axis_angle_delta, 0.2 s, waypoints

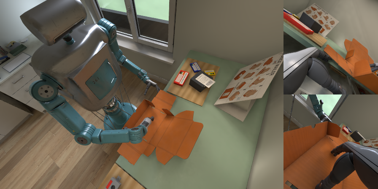R 436 -72 775, -6 5 -100, 9 99 4, 96, tips 15 -13 122, 21 106 124, 4 106 125. L 348 190 755, 37 -91 -17, -93 -37 0, 96, tips 16 12 123, 20 -103 125, 4 -105 126. Base. Camera 655 -280 1638, -36 41 -84, 87 47 -15

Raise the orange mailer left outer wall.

right position: -0.4 -0.3 -1.3; rotation: -0.37 0.88 0.31 1.3; gripper: 8.9; thumb: -0.2 0.7 0.1; index: 0.0 0.0 0.0; middle: 0.0 -1.1 0.3
left position: 0.5 -0.5 3.7; rotation: -0.18 -0.15 -0.97 3.1; thumb: 0.0 0.0 0.0; index: 0.1 -0.3 -0.1; middle: 0.0 -0.1 0.0
base: 0.0 0.0 0.0
